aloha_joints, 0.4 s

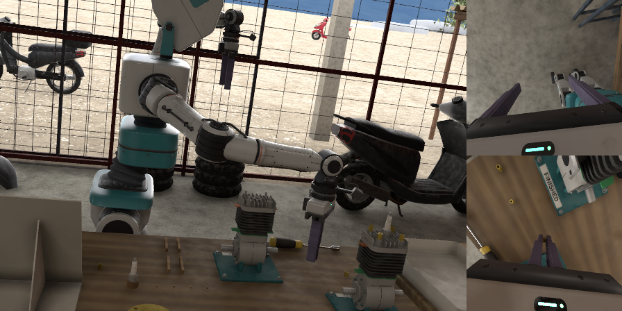R joints 65 65 -68 71 -100 85 -142, 488 -515 79, 1 -1 -100, -56 -83 0, 9. L joints -8 127 40 111 -44 99 -139, 324 299 416, 0 0 -100, 0 -100 0, 128. Torso joints 393. Base. Camera -4 -1716 638, 19 95 -24, 98 -16 14
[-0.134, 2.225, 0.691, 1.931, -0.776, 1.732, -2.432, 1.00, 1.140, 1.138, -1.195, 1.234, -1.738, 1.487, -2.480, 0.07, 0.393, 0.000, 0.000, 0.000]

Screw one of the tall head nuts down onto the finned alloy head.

[-0.134, 2.225, 0.691, 1.931, -0.776, 1.731, -2.432, 1.00, 1.252, 1.251, -1.124, 1.456, -1.686, 1.699, -2.263, 0.00, 0.393, 0.000, 0.000, 0.000]
